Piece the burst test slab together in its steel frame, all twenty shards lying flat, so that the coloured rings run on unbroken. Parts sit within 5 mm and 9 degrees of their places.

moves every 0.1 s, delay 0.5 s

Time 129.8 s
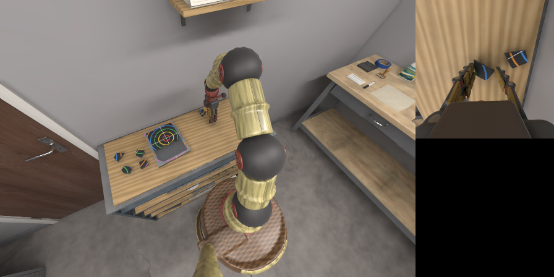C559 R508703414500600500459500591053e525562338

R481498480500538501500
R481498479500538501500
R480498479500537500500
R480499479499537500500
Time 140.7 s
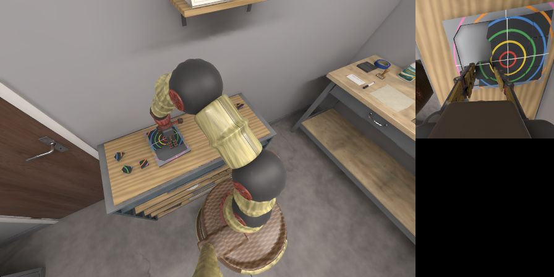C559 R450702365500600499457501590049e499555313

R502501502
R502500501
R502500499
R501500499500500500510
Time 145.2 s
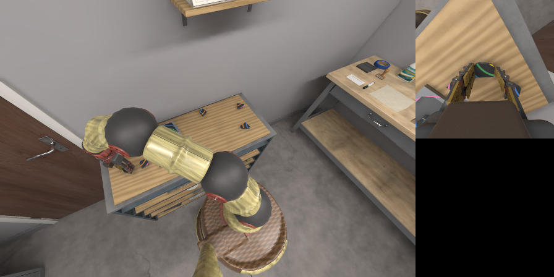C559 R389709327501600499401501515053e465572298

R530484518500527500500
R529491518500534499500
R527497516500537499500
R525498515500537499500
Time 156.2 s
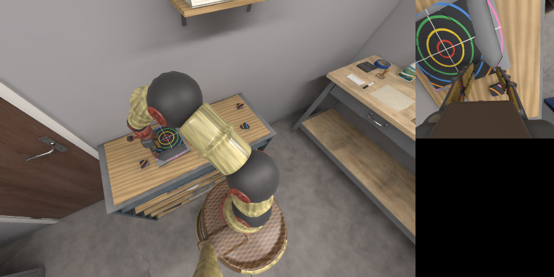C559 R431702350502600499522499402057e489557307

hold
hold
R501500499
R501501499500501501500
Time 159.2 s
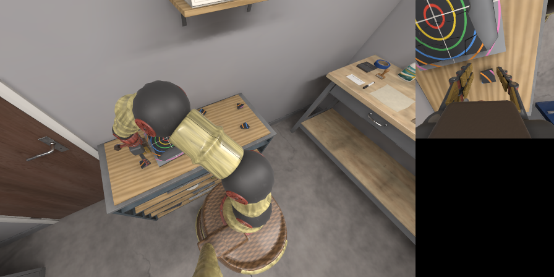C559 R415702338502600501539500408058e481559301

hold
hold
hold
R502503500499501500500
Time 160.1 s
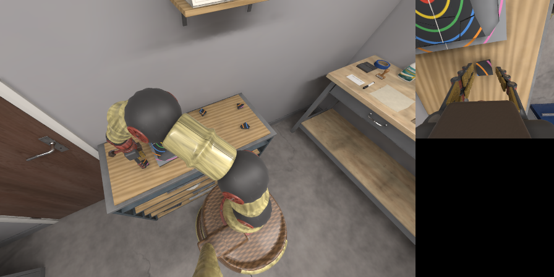C559 R412705336501600500542500409057e478561301

hold
R501498499
hold
hold
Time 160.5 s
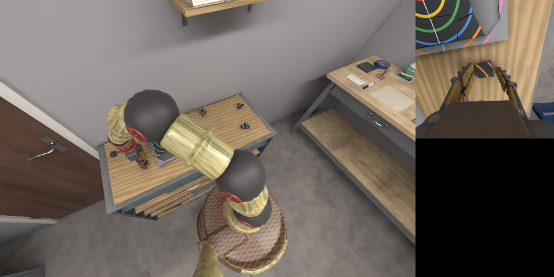C559 R412709336501600499540499408057e477564302

hold
R501489500500500500493
R504480501500500500504
R518474507
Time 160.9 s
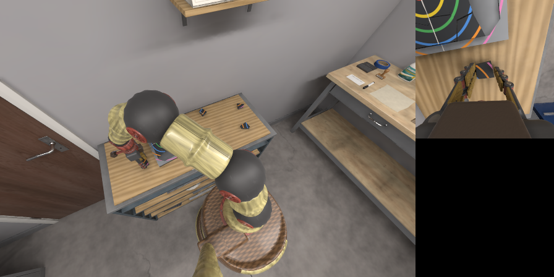C559 R412709336501600499540499408045e477564302

R537477514
R550484521500502501500
R557492525500503500500
R559498526500503499500
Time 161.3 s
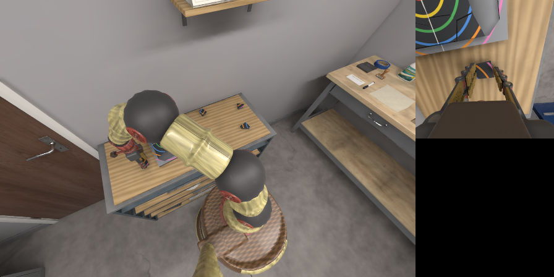C559 R412705336501600500540499408045e479561301

R558499526500502499500
R558499525500502499500
R557499525501502499500
R551501522501502499500
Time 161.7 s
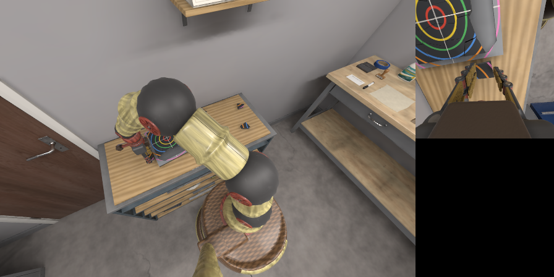C559 R427699343500600499539499408045e491554303

R542503517
R528505511
R515505507
R506503503
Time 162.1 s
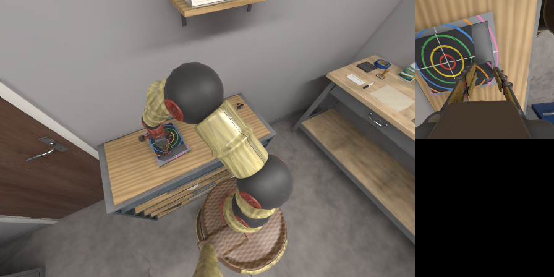C559 R450699353499600499535499406045e503550306

R503500501500500499500
R502499499
hold
hold
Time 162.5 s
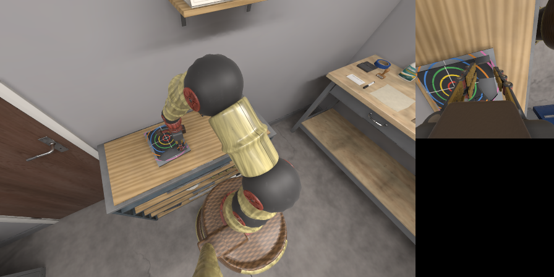C559 R465701360499600499534499406045e507550309

hold
hold
hold
R501499499
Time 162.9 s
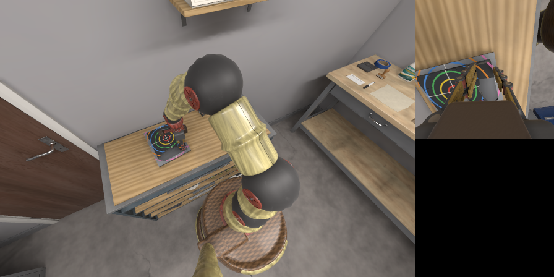C559 R466702360501600499534499406045e507550309

hold
hold
R501498500
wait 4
R502500500
R502502500
R502504500
R501504500
R500504500
R499502500
R500501500
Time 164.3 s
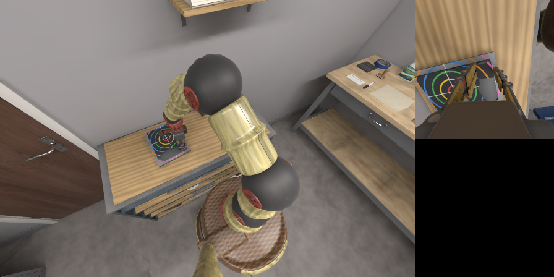C559 R466702360501600499534499406045e507551310

R501501500
hold
R501500500500500500510
R501499500500500500506
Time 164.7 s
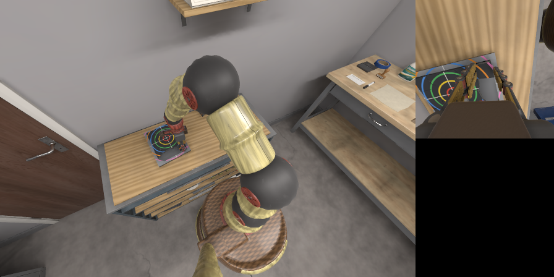C559 R466705360501600499534499406045e506552311

hold
hold
hold
hold
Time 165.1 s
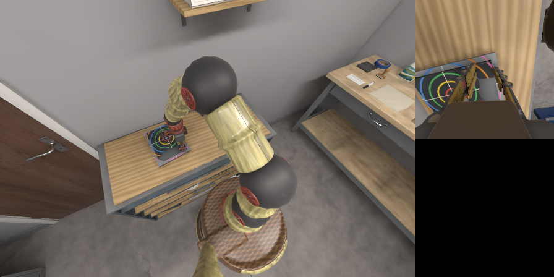C559 R466706361501600499534499406045e506553312

hold
hold
R502490502
R505484507
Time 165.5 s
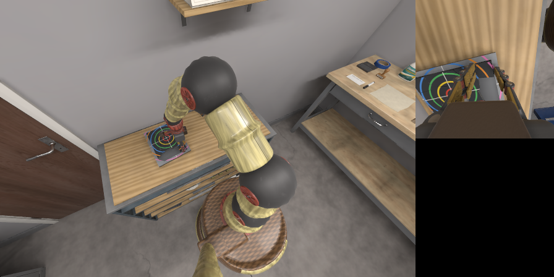C559 R466706361501600499534499406051e505553312

R512485525501498501500
R519492543500495500508
R523497556500491500500
R525499560500487500500
R526499560501485500500
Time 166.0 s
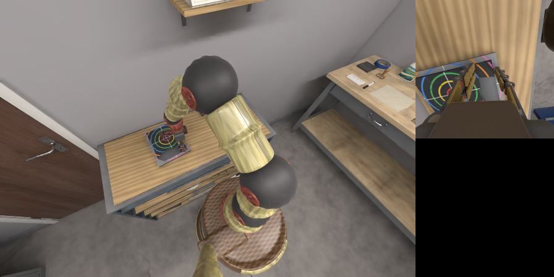C559 R467702363501600499534499406051e507551311

R526497560501485500500
R526498560501485500500
R526498560502485500500
R526499560502485500500
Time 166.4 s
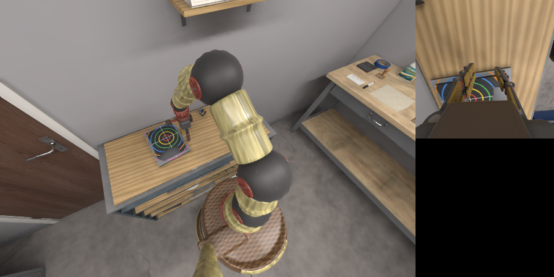C559 R474701383500600498545498411051e510555321

R525499559501486499500
R522501551501489499500
R518504541501493500500
R512506526
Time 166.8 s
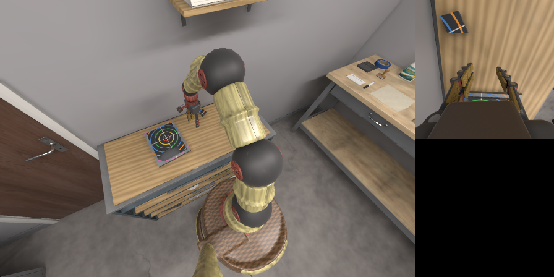C559 R485701408499600498563499423059e514562335

R506506514
R502504504
hold
hold
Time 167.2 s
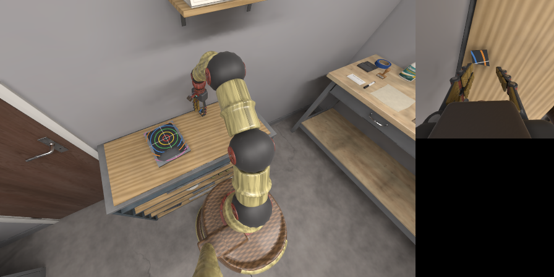C559 R494702430500600498575499434059e518572347

hold
hold
hold
R499498499
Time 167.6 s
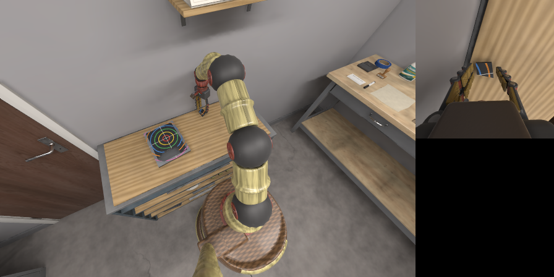C559 R495705434500600499575500434059e518575350

hold
R499498499
hold
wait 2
R500503498500499499500
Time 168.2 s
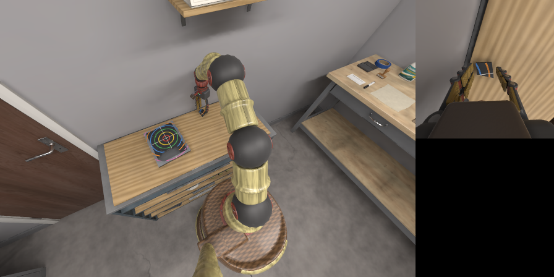C559 R495705434500600499575500434059e518575350

R500507498501498499500
R500509498
R501507499500500500482
R501504499
hold
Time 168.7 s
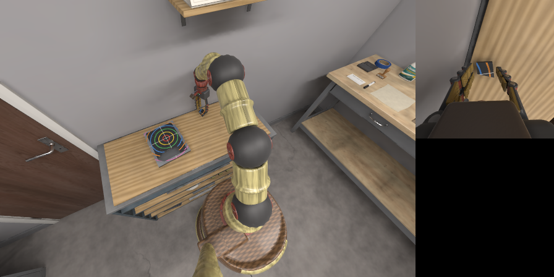C559 R495706434500600499576499435059e518575350

hold
hold
hold
hold
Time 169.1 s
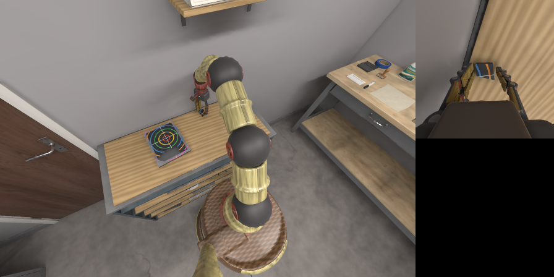C559 R495709434501600499576499435059e517577351

hold
R500489499
R499480496500500500493
R492474482501501500504
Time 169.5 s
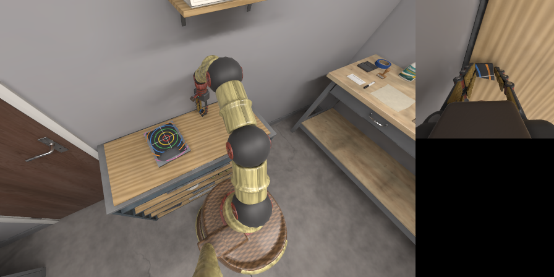C559 R495709434501600499576499435047e517577351

R484477464500503500500
R477484451500505500500
R473492444499508500500
R471498441499510500500
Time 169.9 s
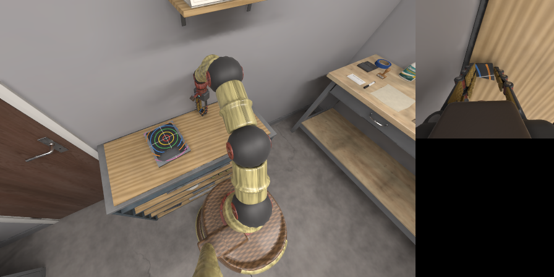C560 R495705433501600499576499435047e518575349

R471499442499511500500
R472499442499511500500
R473499441499511500500
R473498442499511501500
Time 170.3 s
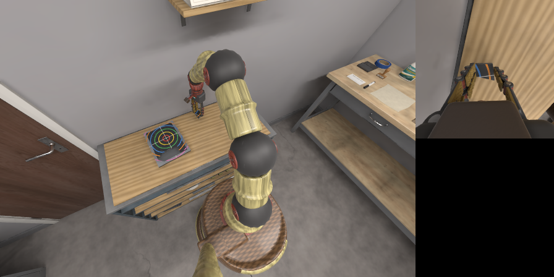C559 R486699416501600500571500430047e514564338

R473499442499511501500
R473499442499510501500
R474500444499509500500
R477500451499507501500
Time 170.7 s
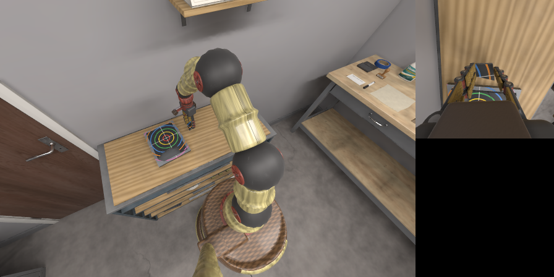C559 R474699391502600500559499419047e510556324

R481502460499504501500
R488505473499502501500
R493505485
R498503494
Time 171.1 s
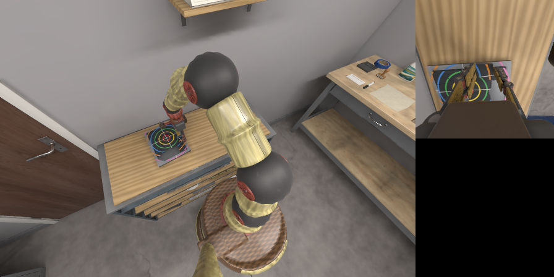C559 R461699365502600501546500411047e506552312

hold
hold
hold
hold
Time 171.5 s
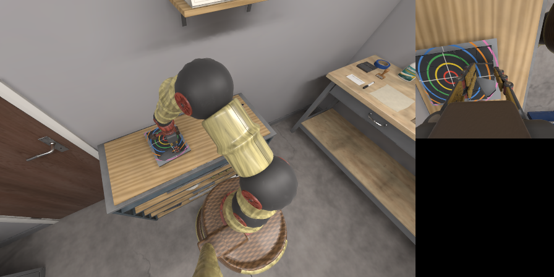C559 R456702355501600500543500410047e503551307

hold
hold
R502498500
hold
hold
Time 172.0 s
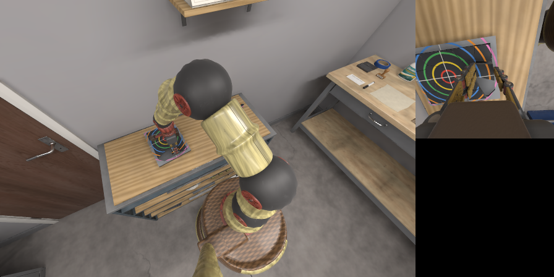C559 R456702355501600500543499410047e503551307

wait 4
R502501499
R502503499
R501504499
R501504500
R502504500
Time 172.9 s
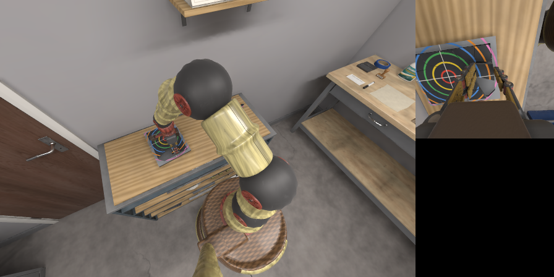C559 R456702355501600500543499410047e503551307

R503503501
R502502501
R502501500
hold
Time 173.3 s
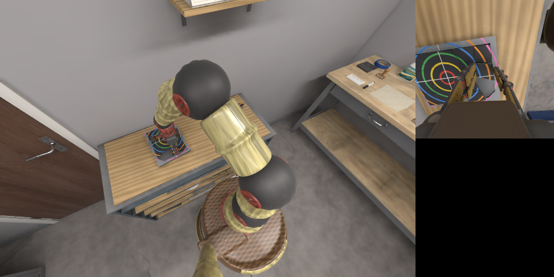C559 R456704355501600500543499410047e502552308

R501499500500500500510
R501499500500500500506
hold
hold
